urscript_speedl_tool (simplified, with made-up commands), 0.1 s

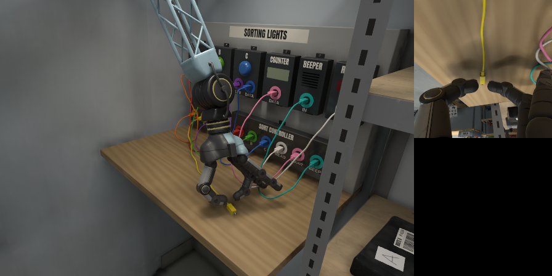R 72 420 563, 19 93 -32, 92 -5 40, 17, tips 0 -21 158, 30 121 161, 0 19 160, -30 125 157. Camera 447, 1 40 92, 100 -3 0

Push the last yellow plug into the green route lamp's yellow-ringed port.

speedl(in_tool([0.000, 0.000, 0.000, 0.00, 0.00, 0.00]), a=5)
rq_move(226)
set_thumb([0.000, 0.000, 0.000])
set_index([0.000, 0.011, -0.010])
set_middle([0.000, 0.000, 0.000])
set_ring([0.000, 0.000, 0.000])
